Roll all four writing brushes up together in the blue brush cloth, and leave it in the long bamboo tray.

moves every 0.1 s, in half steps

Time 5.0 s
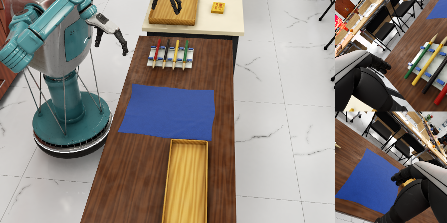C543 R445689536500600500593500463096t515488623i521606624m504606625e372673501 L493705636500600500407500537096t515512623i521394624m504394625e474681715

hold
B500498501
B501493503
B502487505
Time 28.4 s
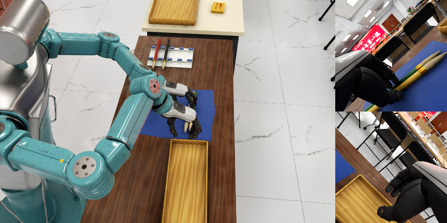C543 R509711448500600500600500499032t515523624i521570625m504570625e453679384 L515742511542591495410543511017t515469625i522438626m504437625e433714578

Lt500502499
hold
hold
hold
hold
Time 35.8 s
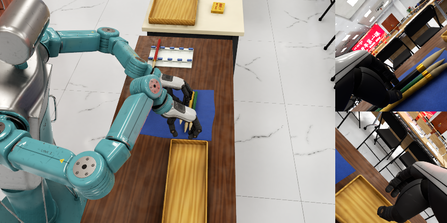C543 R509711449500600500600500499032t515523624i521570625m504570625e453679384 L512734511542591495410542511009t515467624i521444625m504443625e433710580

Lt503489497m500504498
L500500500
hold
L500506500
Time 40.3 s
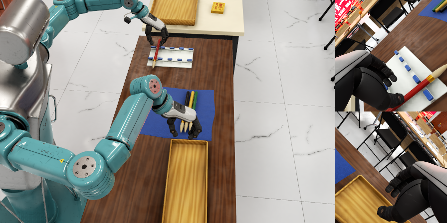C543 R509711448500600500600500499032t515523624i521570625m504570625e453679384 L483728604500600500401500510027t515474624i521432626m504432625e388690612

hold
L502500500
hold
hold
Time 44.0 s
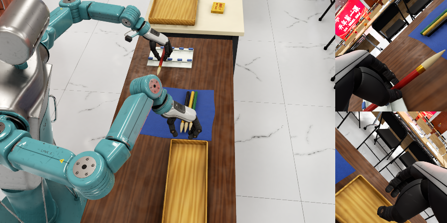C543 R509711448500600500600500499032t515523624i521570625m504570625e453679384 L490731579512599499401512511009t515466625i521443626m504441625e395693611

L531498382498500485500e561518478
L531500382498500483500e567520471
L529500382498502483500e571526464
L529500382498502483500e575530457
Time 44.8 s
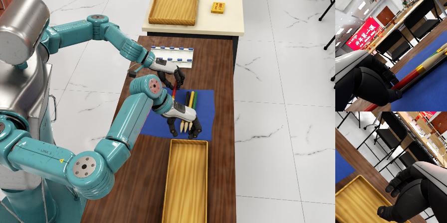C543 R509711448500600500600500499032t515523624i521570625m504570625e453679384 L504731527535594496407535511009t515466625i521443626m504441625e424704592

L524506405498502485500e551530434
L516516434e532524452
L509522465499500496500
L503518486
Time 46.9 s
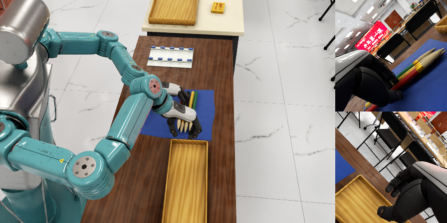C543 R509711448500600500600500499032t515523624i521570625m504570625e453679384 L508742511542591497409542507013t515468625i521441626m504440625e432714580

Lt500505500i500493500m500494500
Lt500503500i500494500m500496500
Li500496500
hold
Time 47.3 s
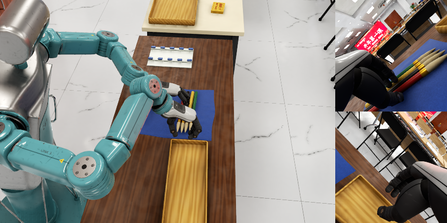C543 R509711448500600500600500499032t515523624i521570625m504570625e453679384 L508742511542591497409542507022t515472625i521435626m504435625e432714580

hold
hold
R507508512 L500484500
R517518525 L503468503t500501500i500499500m500498500
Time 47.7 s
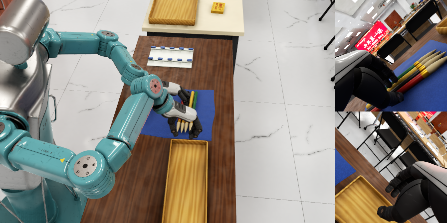C543 R509711449500600500600500499032t515523624i521570625m504570625e453679385 L508741511542591497409542507022t515472625i521435626m504435625e432714580

R527532542 L517458513501502506500t500505500i500495500m500494500e511464507
R536542556 L535462525503506513500
R543550568 L556478541505508522500
R546554571 L570496552505510528500
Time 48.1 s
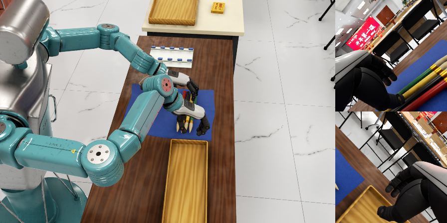C543 R516719460499600500600501499032t515523624i521570625m504570625e458682396 L514734516534594498406534510031t515476625i521430626m504430625e434706581

R548554574 L576502558504510532500
R548554574 L576504558503510532500
R545550569500502498500 L575504556503510530500
R540546561 L570506552503510528500
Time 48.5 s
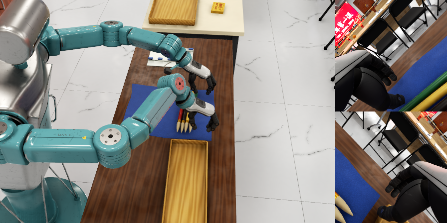C543 R527732476499600500600501498032t515523624i521570625m504570625e461687414 L531735529509600499402509519032t515477625i521430626m504429625e440698574

R532534547 L554506540503508521500
R521522532 L535504527503506513500
R510510517 L517502515502502507500
hold
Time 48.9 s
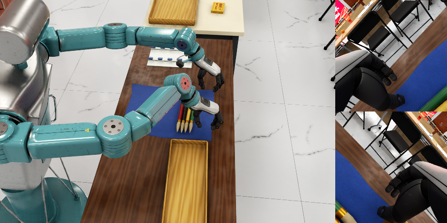C543 R531736482500600500600500498032t515523624i521570625m504570625e461689425 L537735534500600500403500523032t515477625i521430626m504429625e446694563

R500500500
hold
hold
hold
R496512501 L496512501
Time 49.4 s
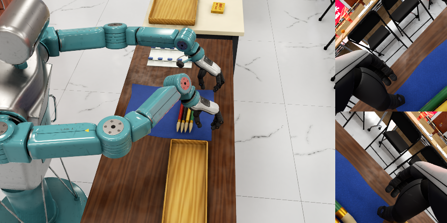C543 R531736482500600500600500498032t515523624i521570625m504570625e461689424 L537736534500600500403500522032t515477625i521430626m504429625e446694563

R489524501 L489524501
R489530501 L487530503
R492528500500500502500 L489528501
R496524499 L494524501
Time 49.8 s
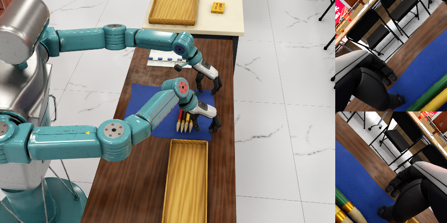C543 R529741482500600500600500498032t515523624i521570625m504570625e461692423 L535741535500600500402500522032t515477625i521430626m504429625e444697566

R498520500 L498522500
hold
L500504500
R500500500
hold
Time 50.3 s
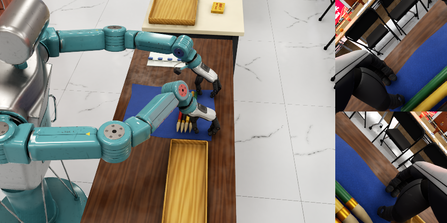C543 R529743482499600500600501498032t515523624i521570625m504570625e461693423 L535744535500600500403500522032t515477625i521430626m504429625e444699566

hold
R500502500 L500502500i500500499
R500504500 L500504500
R500506500 L500506500
R500508500m500501500 L500508500
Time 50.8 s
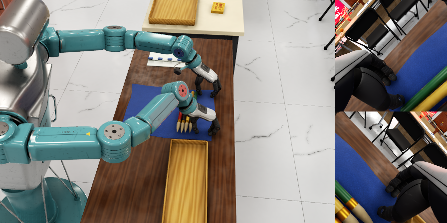C543 R529744482499600500600501498032t515523624i521570625m504570625e461693423 L535744535500600500403500522032t515477625i521430625m504430625e444699566

Rt500505500i500495500m500495500 Lt500494500i500504500m500505500
R498508500 L498510501
R496508501t500505500i500495500 L496510501m500505500
R494508501t500505500i500494500m500495500 L496510501t501493499i500504500m500505500
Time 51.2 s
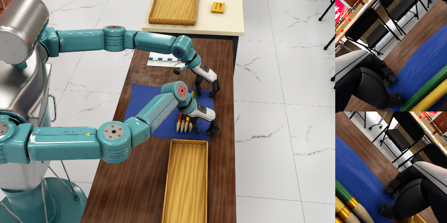C543 R528744482500600500600500498024t515527625i521566626m504566625e461693423 L534744535500600500403500522026t515474625i521433625m504434625e444699566

Rt500505500i500495500m500495500 L496510501t501493499i500504500m500505500
R496510499t500505500i500494500m500495500 Li500504500m500505500
R496510499t500505500i500494500m500495500 L498508501t501495500i500504500m500505500
R494508499t500505500i500494500m500495500 L495508503t500495500i500504500m500505500
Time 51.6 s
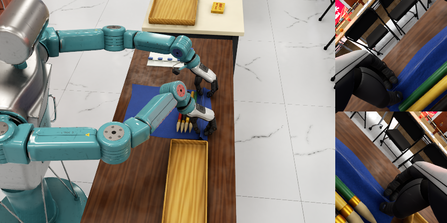C543 R528744483500600500600500498014t515532625i521560626m504560625e461693422 L534744535500600500403500522016t515469624i521438625m504439625e443700567

R494508501t500506500i500494500m500495500 L495508503t500495500i500504500m500505500
Rt500506500i500494500m500495500 L496508501t500495500i500504500m500505500
R496508499t500506500i500494500m500495500 L498510501t501495500i500504500m500505500
R496508499t500507500i500493499m500495500 L498510501t501494500i500504500m500505500
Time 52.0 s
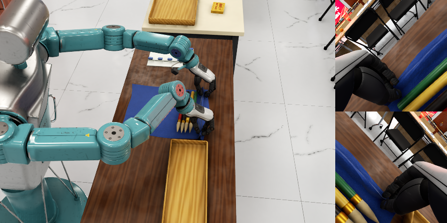C543 R526744483500600500600500498002t515537625i521554626m504554626e461693422 L532744535500600500403500522005t514464625i521443625m504446625e443700569

R496510501t500508499i500493498m500494500 L495510503t501494500i500504500m500505500
R496508501t500505499m500494499 L495508503t501493499i500505500m500505500
R494510501t501510496i499492497m500497498 Lt501493499i500505500m500505500
Rt503523491i498485494m501493496 L498508501t500493500i500505500
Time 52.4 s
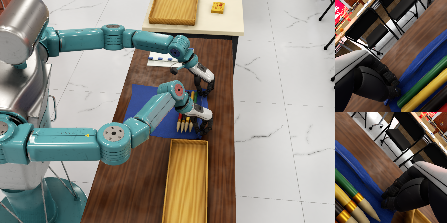C543 R525744483500600500600500498000t514538626i522550626m504550626e461693421 L532744535500600500403500522000t515461625i521447626m504451626e442700570

R496510499t504534484i497478489m501490494 L496510501t500498499i500506498m500501499
Rt505536482i496477488m501489494 Lt501490497i499506498m501504498
R500508498500500500500i495479489 Lt502476491i498516494m501509496
L500510502t504465485i497523490m502512494
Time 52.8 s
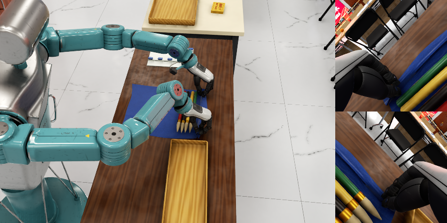C543 R525744483500600500600500498000t514541625i522549625m507551626e461693421 L531744535500600500403500522000t515460626i523448626m504451626e442700570

Lt504462482i496525488m502513493
R500508498
R499498498 L497498503
R494482499 L495482505
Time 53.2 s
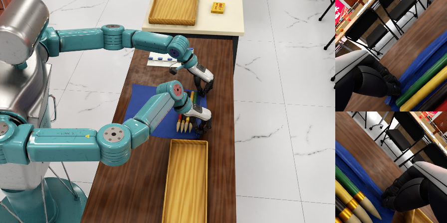C543 R525744483500600500600500499000t514540625i522549625m508551626e461693421 L531744535500600500403500522000t515459626i522449626m503453625e442700571

R486464499 L486466505
R475454500499500498500 L476456504500500498500
R462460503499500496500 L463460507499500496500
R450470504499500494500 L450468510499500494500
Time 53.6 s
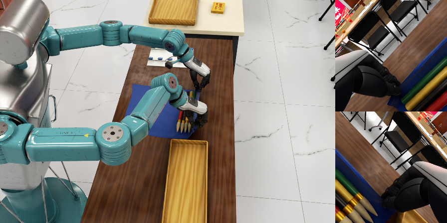C543 R520736484501600500600499499000t514540625i522549625m508551626e461689418 L526736535501600500403501523000t515459626i522449626m503453625e439698576

R441478506499500494500 L439478512499500494500
R435484506498500493500 L434484510500500492500
R433496506498500491500 L431496512500500492500
R431508506498500491500 L432508510498500491500e449506555
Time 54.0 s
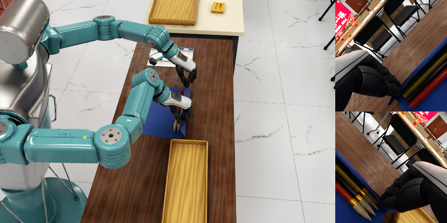C543 R509732485506600500600494499000t514540625i522549625m508552626e461688414 L515733537506600499403506523000t515459626i522449626m503453625e430699588

R437520505498500493500 L440518510498500491500
R449526506498500493500 L450526510499498494500
R460528504 L459526508499500496500
R467528502499500496500 L468526506499500496500
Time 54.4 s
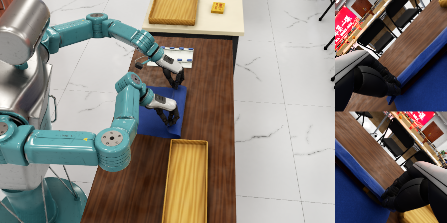C543 R496737486512599499599487499000t514540625i521549625m508552626e461690414 L503737538512599498403512522000t515459626i522449626m503453625e422702596

R475522502t505530486i497482491m497490494 L476520504t504468485i497520490m502508494
R484512500t503514494i499498499m496499497 L486510505t502486494i499507496m501498498
R490504500t502496499i499510500m497508499 L491502504t500505498i499491500m501486501
R494502501t502490499i499514500m498511499 L493500502t500512499i499490499m502485501
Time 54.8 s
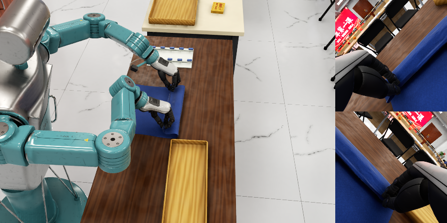C543 R493739487514599499599486499000t513541624i522551626m505553625e461692414 L499740539514599498403514522000t515457625i522447626m502451625e418703598

R494502501t502487500i499514499m499511500 L493502502t500515499i499488499m502486500
R492502500i500509500m499506501 L494502501t500510500i500492499m501493499
R494500501t500496500i500502500m500502500 L494500501t500504500i500497500m500498499
Rm500499500
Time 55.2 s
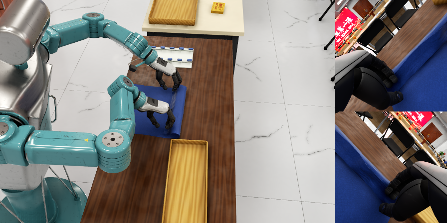C543 R491739487514599499599486499021t515529624i521565625m504564625e461692414 L498740539514599498403514522020t515471624i521435625m504436625e417703599

Rt500501501m500499500 Lt500499501i500501501m500501501
hold
Lt500499500i500501500
R498498501 L498498500
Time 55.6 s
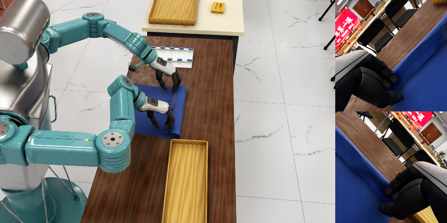C543 R491739487514599499599486499019t515530625i521564625m504563625e461692414 L497740539513599498403514522019t515470625i521436626m504437626e417703599

R487490503 L487490503
R472482503t500497500i500503500m500503500 L472482503t500503500i500497500m500497500
R460478504t500493500i500507500m500507500e500480508 L460478504t500507500i500493500m500493499
R449482506499500504500e501472513 L449482506501500504500
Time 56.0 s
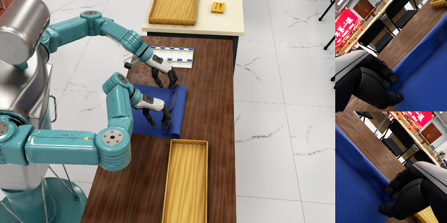C543 R486736487514599499599486499024t515528625i521566625m504566625e461690415 L493737540514599498403514522023t515472624i521434625m504434625e414701601

R430490509500500508500e500464518 L432488510502500509500m500496500
R415498510501500513500e501462523 L417496510503500513500
R409500510502500515500e497460528 L409500510502500515500
R413504509501500515500e497460530 L411504509501500515500
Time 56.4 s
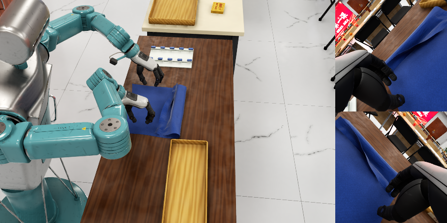C543 R472735489508600500600492499032t515524625i521570625m504570625e461682419 L479735541508600499403508522031t515476624i521430625m504430625e406698606

R432502508501502513500e495464528 L430502509501500513500
R453502505500502508500e497480520 L453504507
R479502503 L481502503501500504500
L494500501
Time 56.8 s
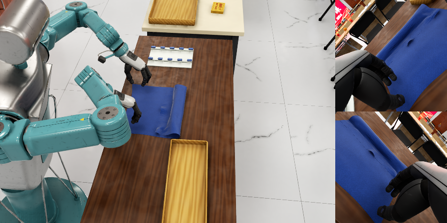C543 R459736491501600500600499498032t515523625i521570625m504570625e460677424 L465736543501600500402501522032t515476624i521430625m504430625e400695609

L500500500500500502500
hold
hold
R504506499 L504506499
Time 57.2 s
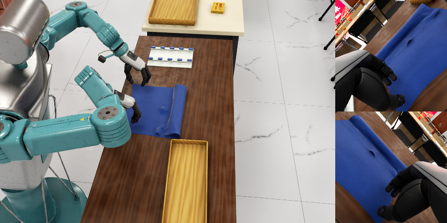C543 R459736491501600500600499498032t515523625i521570625m504570625e460677424 L465736543500600500402500522032t515476624i521430625m504430625e400695609

R513518499500500502500 L513518497
R517526498 L517526496
R517528498 L515528498
R511526499 L509526498
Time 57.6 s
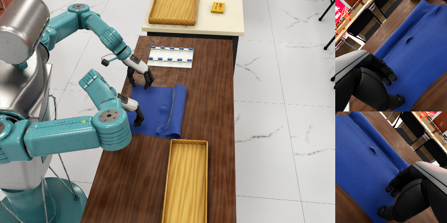C543 R462740490500600500600500498032t515523625i521570625m504570625e461680423 L468740543500600500402500522032t515476624i521430625m504430625e402698608

R504522499502498500500 L504524499
R502516500 L502516500
R500508500500500500500 L500506500500500502500
hold
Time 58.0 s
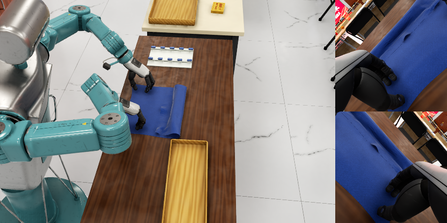C543 R462744490499600500600501499032t515523625i521570625m504570625e461682422 L468744542499600500402499522032t515476624i521430625m504430625e402699607

L500500500
hold
hold
R500502500 L500502500
R500504500 L500506500
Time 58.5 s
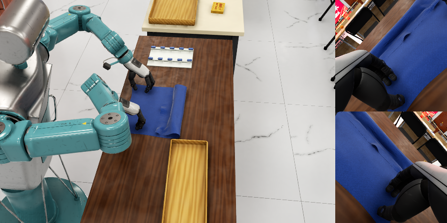C543 R462744490499600500600501499032t515523625i521570625m504570625e461682423 L468744542499600500402499522032t515476624i521430625m504430625e402699607

R500506500 L500508500
R500508500t500506500i500497500m500496500 L500508500t500497500i500503500m500503500
R502508500t500507500i500496500m500495500 L502508500t500495500i500504500m500505500
R504508499i500496500m500495500 Li500504500
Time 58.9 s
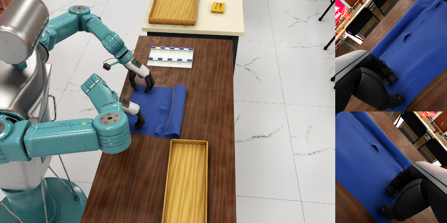C543 R462744490499600500600501499027t514526625i521568625m504567625e461682423 L469744542500600500402500522026t515474624i521432625m504433625e402699607

R506506499t501508499i500496500m500495500 L504508501t500495500i500504500m500505500
R507506498i500496500m500495500 L504508501t500496500i500504500m500505500
R506506499t500507499i500496500m500495500 L506508499t500496500i500504500m500505500
R506506499t500505500i500496500m500495500 Lt500495500i500504500m500505500
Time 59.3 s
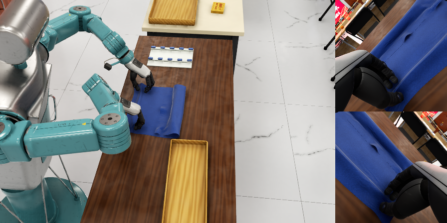C543 R463744490499600500600501499015t515533624i521563625m504561625e461682422 L470744542499600500402499522018t515471625i521437625m504439625e403700607

R506506499t500504500i500496500m500495500 L504506501t500495500i500504500m500505500
R506506499t500504500i500496500m500495500 L506506501t500494500i500504500m500505500
R507506498t500506500i500495500m500495500 L506506499t500494500i500505500m500505500
R507506498i500495500m500495500 L506506499t500494500i500505500m500505500
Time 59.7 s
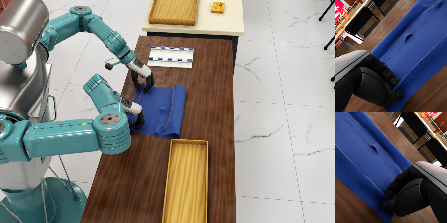C543 R464744490499600500600501499006t515536625i521558625m504555626e461682422 L470744542499600500403499522009t515467625i521442625m504445626e403700607

R507506498t500506500i500495500m500495500 Lt500493499i500505500m500505500
R506508499t500507499i500495500m500494500 L506508501t500492499i500505500m500506500
R507508498t500508499i500495500m500494499 L506506499t500493499i500505500m500506500
R507506498t500508499i500495499m500495499 L506506499t500495500i500505500m500505500
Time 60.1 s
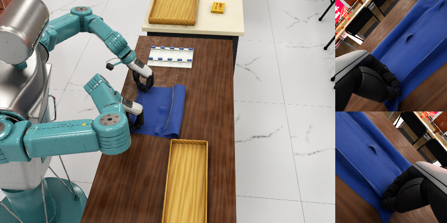C543 R465744490499600500600501499000t515539625i521553626m504550626e461682421 L471744542499600500403499522000t515461625i521447626m504450626e404700606

R507506498t500503499i500494499 Lt500494500i500506499
R507508498t501510497i500494498 L504508501t500496499i500503499m500502499
Rt502523491i499486494m501493496 Lt501482494i499511496m501506497
Rt504535484i498479490m501489494 Lt503470486i497519491m501510494
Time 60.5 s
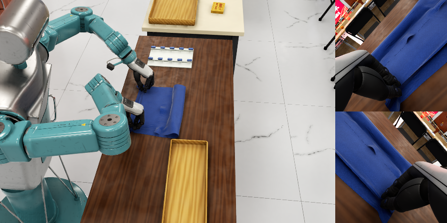C543 R466744490499600500600501499000t515538626i522549625m504547625e461682421 L472744542499600500403499522000t515462626i522450626m504452626e405700606

Rt504539482i497479489m501488494 Lt504463482i497523489m501512493
Rm500489494
hold
R504502499 L502504500
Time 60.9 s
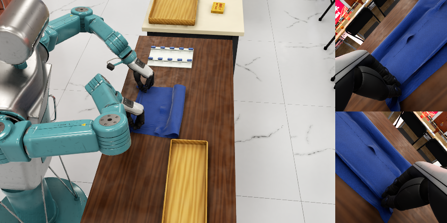C543 R466744490499600500600501499000t515540626i521551626m505548626e461682421 L472744542499600500403499522000t515461626i521449626m504454625e405700606

R509488498t504536482 L506490501
R515472498 L515472499
R521458497 L521458499500500498500
R530456495 L530454497
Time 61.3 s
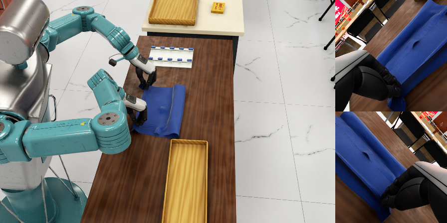C543 R469738490499600500600501499000t515541626i522552626m505548626e461679420 L475738542499600500402500522000t515461626i521449626m504454625e407699605

R547456493 L547458495500500500500
R562460493501500502500 L562460493501500502500
R570462491501500504500 L570462491501500504500
R572466491501500504500 L572464491501500504500
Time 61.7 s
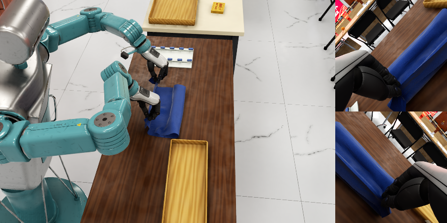C543 R482729488497600500600503498000t515541626i522552626m505548626e460674415 L488729540497600500403497522000t515461626i521449626m504454625e417697600

R574472492501500504500 L574470492501500504500
R577478490501500504500 L576478492501500504500
R579488489501500504500 L579490491501500504500e553486453
R579498491501500504500 L579500491501500504500
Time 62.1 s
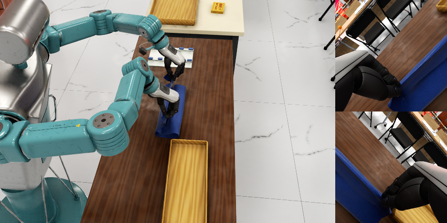C543 R498725486493600501600507498000t515541626i522552626m505548626e460674414 L504726538493600501403493522000t515461625i521449626m504454625e429695591

R572512491501500504500 L572512491501500504500
R566524492501500504500 L565522494501500504500
R560532492501500504500 L561530494501500504500t504464482
R557536494501500504500 L557534494
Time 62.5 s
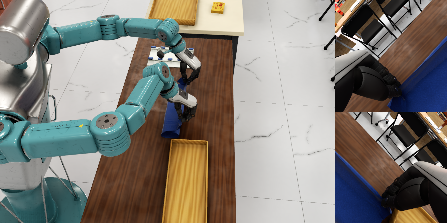C543 R511730484489599502599511499000t515541626i522552626m505548626e460677416 L517730537489599501403489523000t515461625i521449626m504454625e438695580

R551538494499500504500 L551536494500500502500
R542538496500500502500 L545538495501500504500
R533538498500500502500 L536538497
R528536497501500502500 L530536497
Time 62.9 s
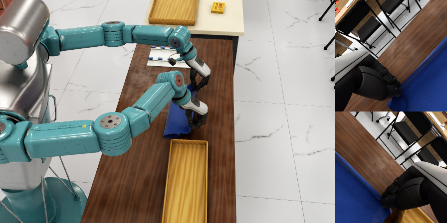C543 R519736484487599501599513498000t515541626i522552626m505548626e461682421 L525737536487599502404487523000t515461625i521449626m504454625e443696570

R523534498 L523532498500498500500
R519528498t504534483i497478489m500489493 L519528498t504465483i498522489m501509494
R513518499500500500500t502522490i498488494m499496496 L513516499500500500500t502477490i499512494m500501497
R509506498t501502497i499503499m500508499 L508506500t501497497i500497499m500489501
